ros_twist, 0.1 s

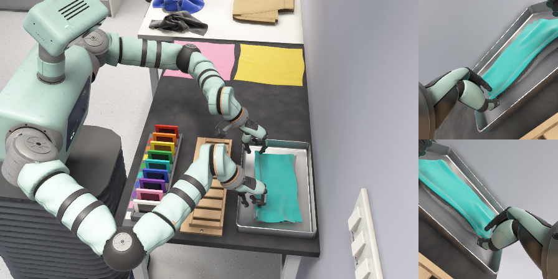R 633 -151 45, 4 0 -100, 100 1 4, 11, tips 12 23 104, 12 56 105, 6 36 62. L 633 46 46, 4 0 -100, -100 -1 -4, 12, tips 13 -22 104, 13 -56 105, 6 -36 62. Base. Camera 594 -870 973, -8 71 -70, 99 10 0

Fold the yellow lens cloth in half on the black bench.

right_twist: {linear: {x: -0.009, y: 0.000, z: 0.055}, angular: {x: 0.00, y: 0.00, z: 0.00}}
right_gripper: {position: 0.011}
right_thumb: {thumb_x: 0.000, thumb_y: 0.000, thumb_z: 0.000}
right_index: {index_x: 0.000, index_y: 0.000, index_z: 0.000}
right_middle: {middle_x: 0.000, middle_y: 0.000, middle_z: 0.000}
left_twist: {linear: {x: -0.012, y: -0.003, z: 0.049}, angular: {x: 0.00, y: 0.00, z: 0.00}}
left_gripper: {position: 0.012}
left_thumb: {thumb_x: 0.000, thumb_y: 0.000, thumb_z: 0.000}
left_index: {index_x: 0.000, index_y: 0.000, index_z: 0.000}
left_middle: {middle_x: 0.000, middle_y: 0.000, middle_z: 0.000}
cmd_vel: {linear: {x: 0.000, y: 0.000}, angular: {z: 0.00}}
